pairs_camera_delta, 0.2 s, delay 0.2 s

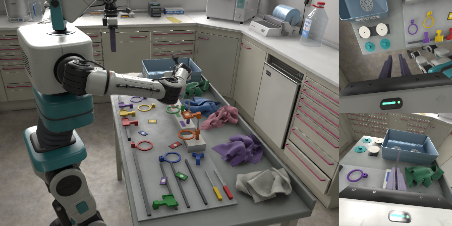R 5 -167 1591, -22 8 97, 97 -9 23, 4. L -297 -341 1577, -3 87 49, 24 48 -84, 24. Base. Camera 738, 3 -87 -49

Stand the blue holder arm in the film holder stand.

R: position x=-1 y=+9 z=+6 rotation rx=-0.1 ry=+0.1 rz=+0.1 grip=-4 | base forward=+0 left=+0 turn_left=+0.0
